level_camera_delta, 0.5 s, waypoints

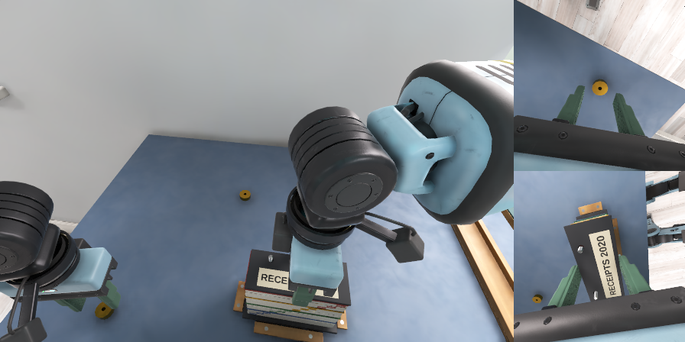R 63 346 152, -1 100 -1, -15 -1 -99, 58. L -256 424 141, 0 100 0, -100 0 -8, 45. Base. Head 0 44. Camera 1231, 0 69 72, 100 0 0

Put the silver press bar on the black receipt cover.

R500501500501499499514 L499501500 B500500500
